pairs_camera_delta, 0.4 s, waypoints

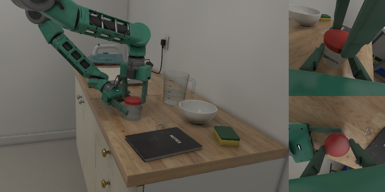R -41 13 982, -7 94 32, 90 20 -39, 72. L -43 57 993, 68 52 -52, -69 19 -70, 67. Base. Camera 408, 7 -94 -32

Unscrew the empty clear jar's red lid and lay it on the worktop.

R: position x=+0 y=-1 z=-1 rotation rx=+3.9 ry=-54.3 rz=-18.4 grip=-9 | L: position x=+0 y=+0 z=+1 rotation rx=-0.5 ry=-0.1 rz=+0.1 grip=-9 | base forward=+0 left=+0 turn_left=+0.0
